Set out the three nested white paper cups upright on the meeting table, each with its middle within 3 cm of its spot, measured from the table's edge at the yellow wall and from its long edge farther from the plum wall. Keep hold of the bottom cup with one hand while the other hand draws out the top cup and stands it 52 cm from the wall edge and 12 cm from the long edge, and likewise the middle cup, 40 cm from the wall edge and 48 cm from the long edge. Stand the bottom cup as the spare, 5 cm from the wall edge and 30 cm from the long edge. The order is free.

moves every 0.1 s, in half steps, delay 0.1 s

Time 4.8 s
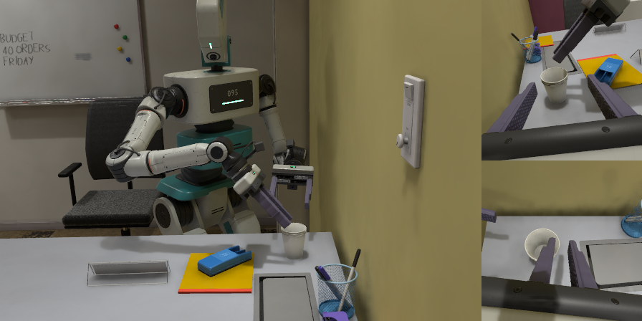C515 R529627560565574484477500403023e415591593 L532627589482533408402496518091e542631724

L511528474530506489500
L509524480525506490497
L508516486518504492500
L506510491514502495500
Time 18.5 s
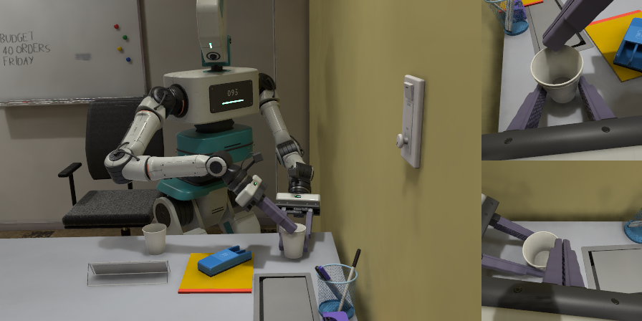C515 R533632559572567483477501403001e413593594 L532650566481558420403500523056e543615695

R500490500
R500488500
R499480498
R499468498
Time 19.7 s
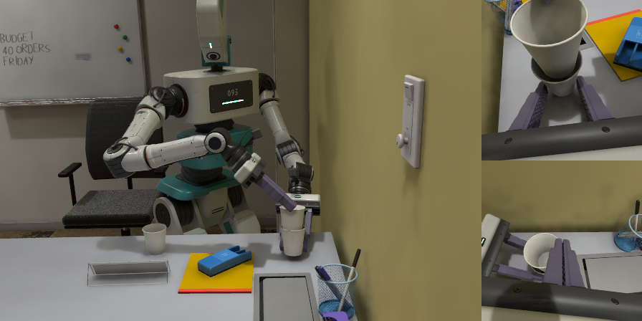C515 R532617559572567483477500403001e413588592 L532650566481558421403500523052e543615695

R500496500
R500484502
R501474502
R501472502
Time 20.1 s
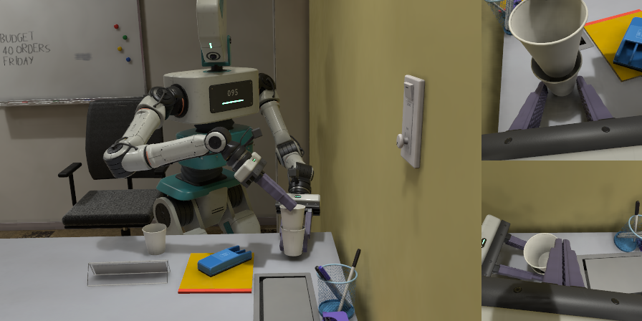C515 R533615560572567483477500403001e414587591 L532650566481558421403500523052e543615695

R500478500
R500488500
hold
hold
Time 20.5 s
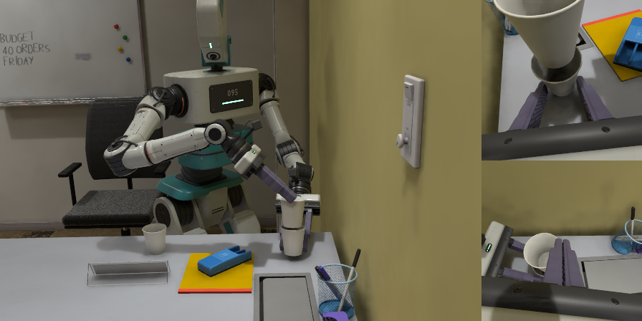C515 R533611560572567483477500403001e414586591 L532650566481558420403500523052e543615695

R497480497
R488462489
R469466469502506500500
R448484447504514499500
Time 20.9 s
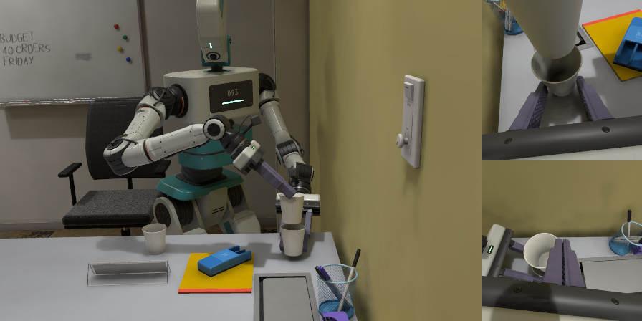C515 R532606559572567483477500403001e414584590 L532650566481558420403500523052e543615695

R433498433503518497500
R426510427503520497500
R424516427505522497500
R424516427504522499500
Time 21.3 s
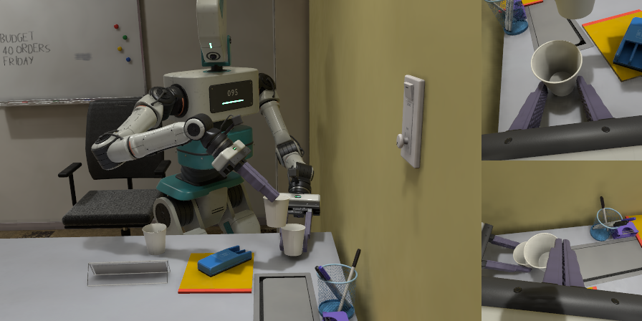C515 R518605545571567476465503406001e405581592 L532650566481558420403500523052e543615695

R424516425502520499500
R424516425503520497500
R424516427505522497500
R424514427504522499500
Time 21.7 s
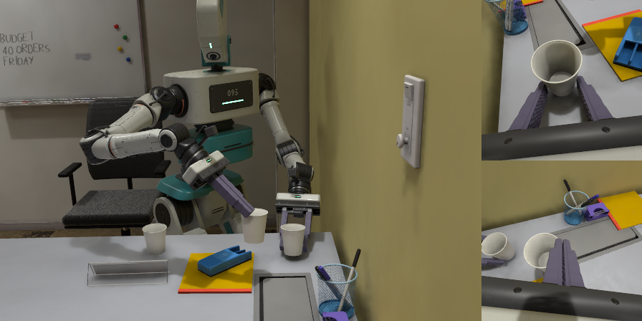C515 R501609529567566467451507413001e396578595 L532650566481558420403500523052e543615695

R424516427504522499500
R424516427502522499500
R424516427502520499500
R424516427503520497500
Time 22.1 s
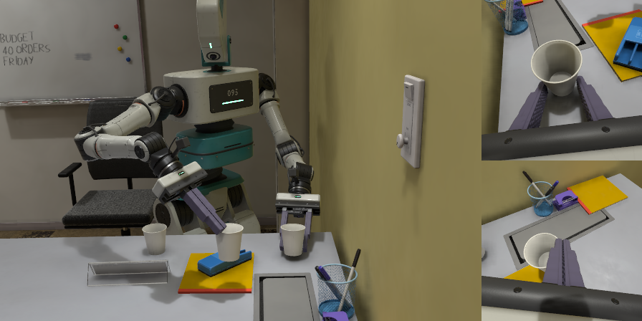C515 R484612513562566458437511423001e392576597 L532650566481558421403500523052e543615695

R424516427505522497500
R424516427504522499500
R424520427502522499500
R429530432502520499500
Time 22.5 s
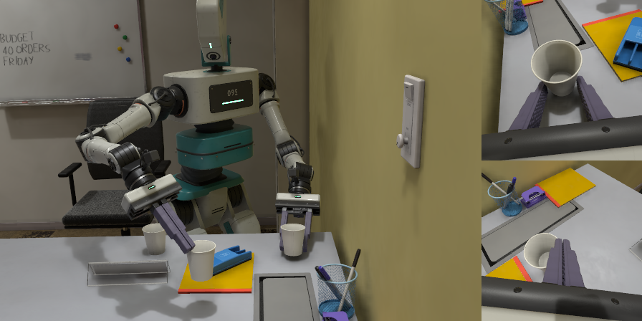C515 R467616497557567451426515434001e394577596 L532650566481558421403500523052e543615695

R445550449502516500500
R465566466500510500500
R482568483500506500500
R493556494
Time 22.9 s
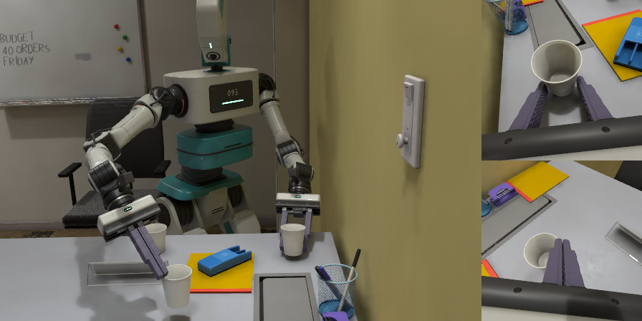C515 R455626485552567447420517443001e400581594 L532650566481558421403500523052e543615695

R500538500
R502524500
R500512500
hold
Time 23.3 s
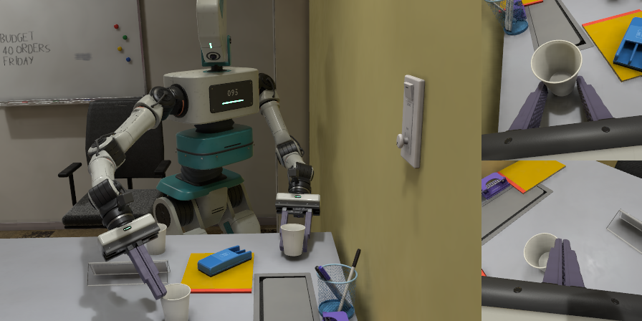C515 R454635485551567446419517444001e403584594 L532650566481558421403500523052e543615695

hold
R500500500500500500517
hold
hold
hold
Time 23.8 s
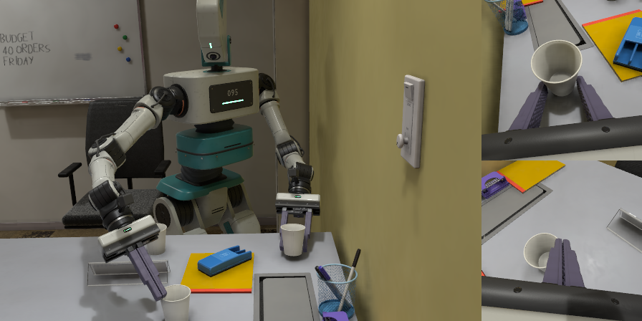C515 R454636485551567446419517444012e403584594 L532650566481558420403500523052e543615695

hold
hold
R500490498
R500470498
R505450503500498500503
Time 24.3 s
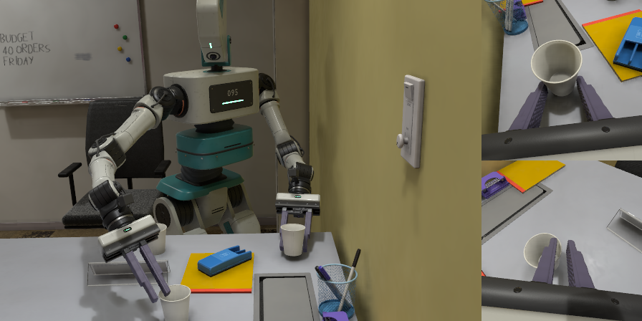C515 R454635484551567446419517444018e403584594 L532650566481558421403500523052e543615695

R513432514500496502500
R531438531498492501510
R556460554498484501500
R575484569498480501500
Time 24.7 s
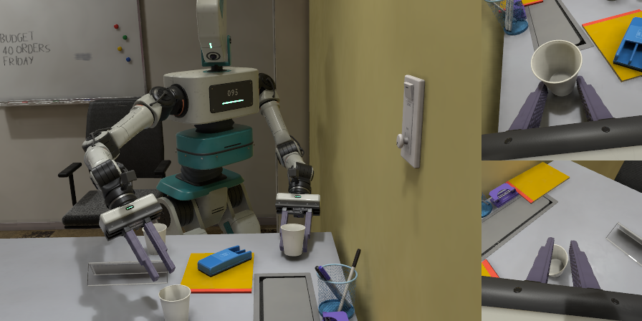C515 R458622488552567447420515441028e398579594 L532650566481558420403500523052e543615695

R580494574497478503500
R579498576497478503500
R580498574498478501500
R580500574498478501500
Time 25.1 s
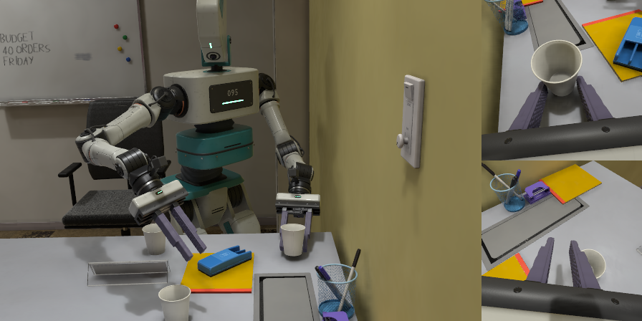C515 R475620503558567454430512429028e393577597 L532650566481558420403500523052e543615695

R580498574496478501500
R578498576495478503500
R578498576497478503500
R580498574498478501500
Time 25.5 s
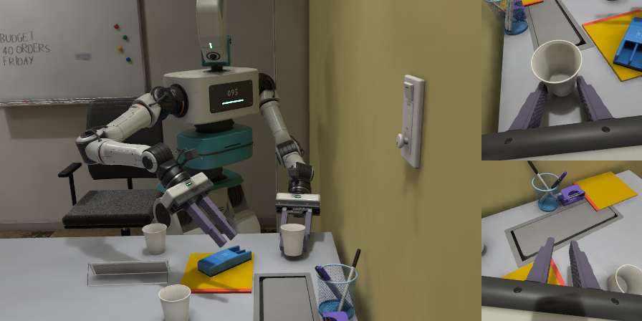C515 R492620520564567461442508419028e394579597 L532650566481558420403500523052e543615695

R580498574498478501500
R579498576497478503500
R578498574495478503500
R578500576497478503500
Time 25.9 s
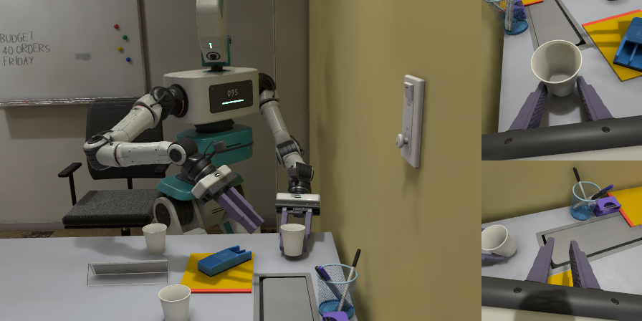C515 R510619536568567470456505410028e400582595 L532650566481558421403500523052e543615695

R578498576498478501500
R573506570498480501500
R565524562498482501500
R546538545498486501500
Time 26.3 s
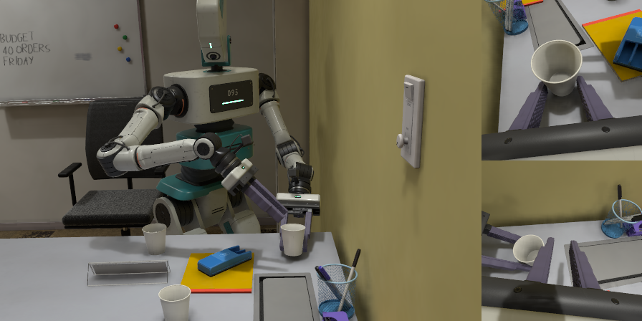C515 R526619553570568480471501404028e410587592 L532650566481558420403500523052e543615695

R520548520
R503546505
R500532500
R500518500
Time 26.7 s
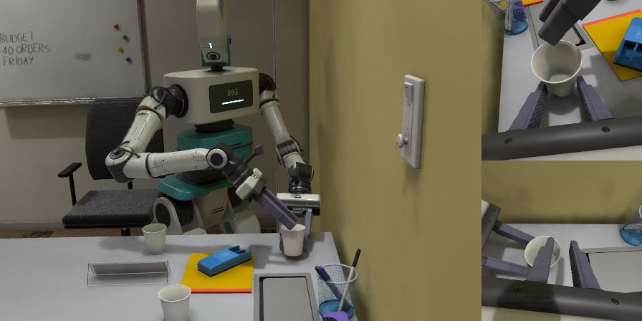C515 R533629558571568483477500403028e414592593 L532650566481558421403500523052e543615695

hold
hold
hold
R499502498500500500492
R499504496500500500472
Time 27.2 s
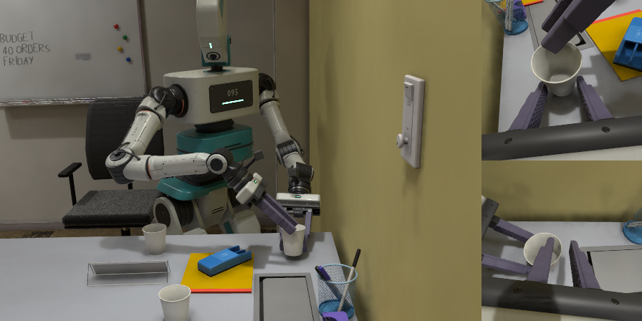C515 R533631559571568483477500403028e414593594 L532650566481558421403500523052e543615695

R499504496
hold
hold
hold
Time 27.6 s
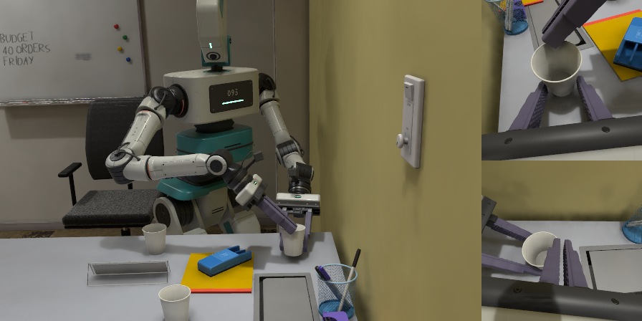C515 R532632558571568483477500403002e414593594 L532650566481558420403500523052e543615695

hold
L500500500500500500531
hold
hold
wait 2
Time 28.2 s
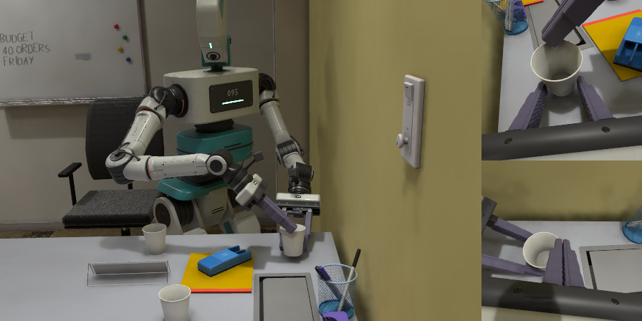C515 R532632558571568483477500403001e414593594 L532650566481558420403500523053e543615695

hold
L500500502
R499490496 L498496514
R498482491 L497492528500500500504
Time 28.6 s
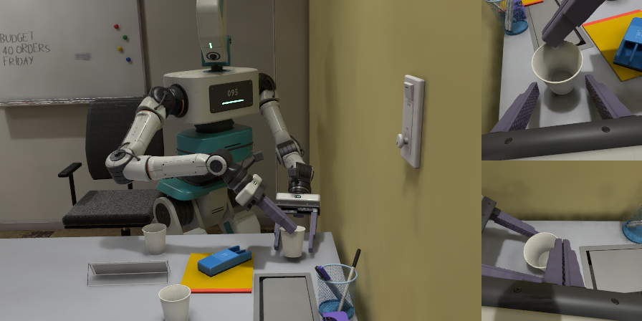C515 R532632558571568483477500403001e414593594 L532650566481558420403500523084e543615695

R499476489 L495488542
R499476489 L495484550
L496484547
R499496498 L495488536
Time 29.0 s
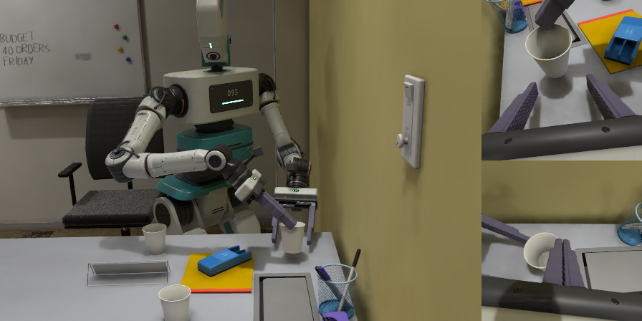C515 R532627556571568483477500403001e414591593 L532647575482558420403500523088e544620703

L497496520
R500500500 L499498506500500500503
hold
hold
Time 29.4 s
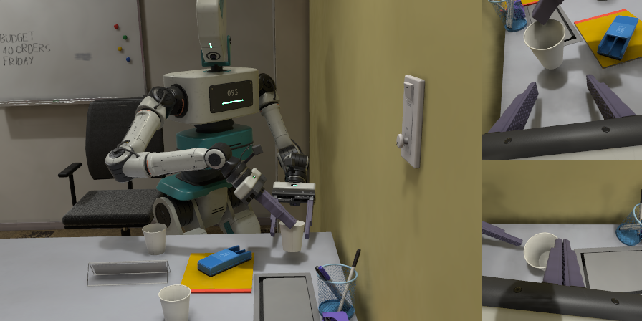C515 R532627555571568483477500403001e414591593 L531645580482558420403500523088e545623707

hold
hold
hold
R509500482502504499500
R518502461505508497500
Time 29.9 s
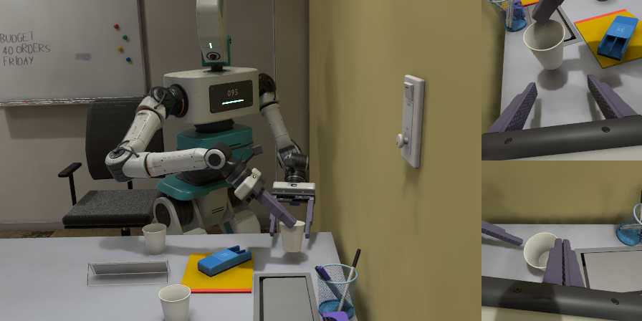C515 R532627556571568483477500403001e414591593 L531645580482558420403500523091e545623707

R529504443509512498500
R535504428511516499500
R539504419511518497500
R543504414511520497500
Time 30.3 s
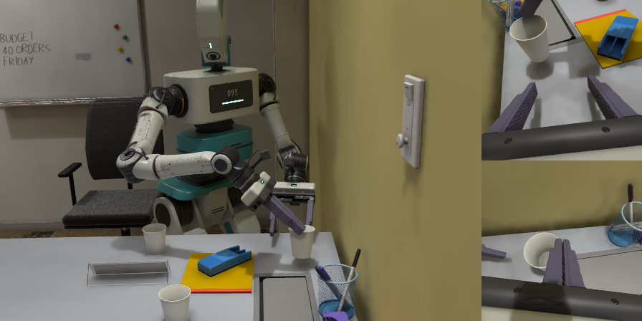C515 R537627546571568482470506405001e424592591 L531645580482558420403500523091e545623707

R540506415511520497500
R535512427509516496500
R522524454505512497500
R510534478
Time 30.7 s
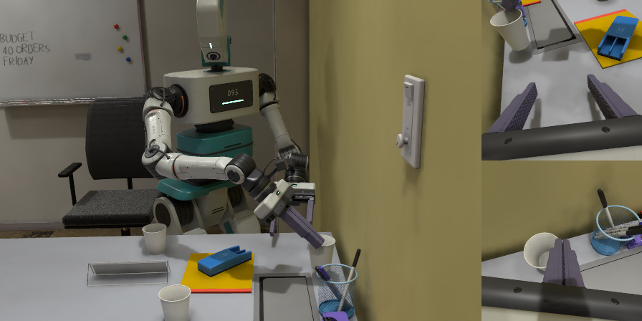C515 R546629526570568479458516411001e443588590 L531645580482558420403500523091e545623707

R502532490
R499524498
hold
R500502500
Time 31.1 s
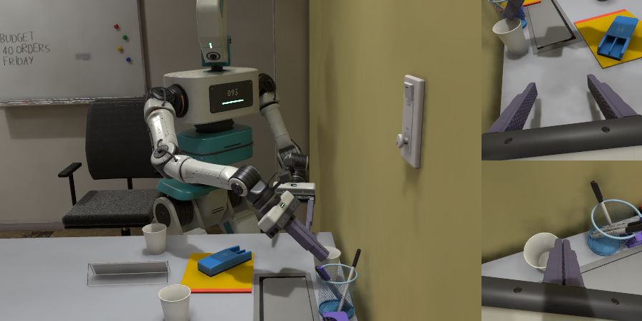C515 R548636523570568478455517412001e447590592 L531645580482558420403500523091e545623707

hold
hold
R500502500500500500517
hold
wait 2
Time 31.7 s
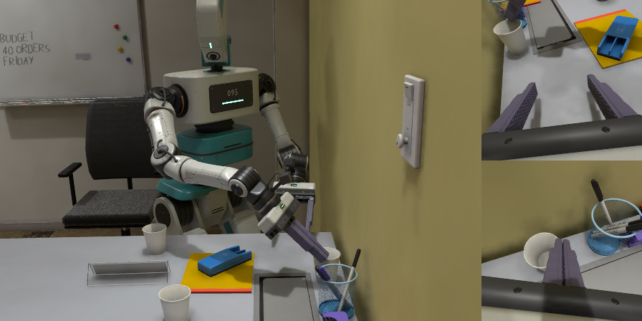C515 R548636523570568477455517412001e447590592 L531645580482558420403500523091e545623707

hold
hold
R500496500
R500480500
R498464500502502500506
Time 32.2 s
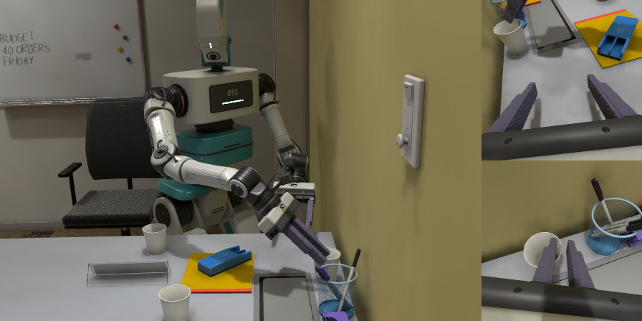C515 R548636524570568477455517412018e447590592 L531645580481558420403500523091e545623707

R488448505
R474438512500500500523
R448442524
R433452534500500500535
